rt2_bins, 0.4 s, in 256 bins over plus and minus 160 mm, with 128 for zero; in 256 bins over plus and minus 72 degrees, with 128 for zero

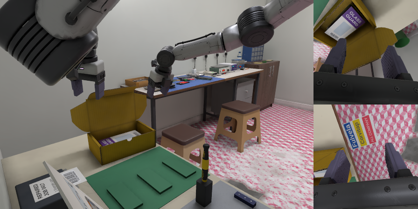R 682 -46 171, 37 4 -93, -2 -100 -5, 64. L 590 284 244, 18 -4 -98, 75 65 11, 64. Base. Camera -70 484 403, 78 -55 -30, -58 -81 -2

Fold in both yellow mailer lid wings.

0 129 128 128 128 128 129 81 176 194 99 110 125 178 81 128 128 128
